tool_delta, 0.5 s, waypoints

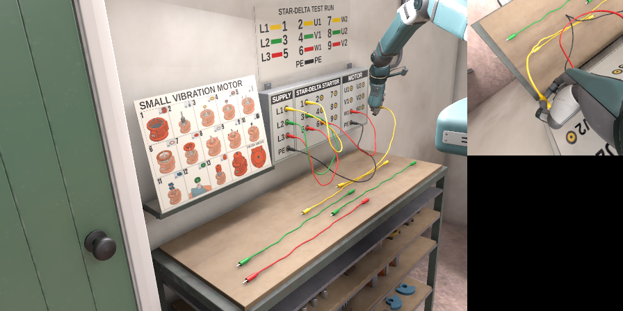R 572 395 1574, 35 64 69, -51 75 -43, 1, tips 18 35 106, 18 57 108, 7 45 63. Camera 1472, -3 33 94, 100 9 0

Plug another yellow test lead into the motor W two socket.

R472503511500497498499t500505498i501494496m500500500
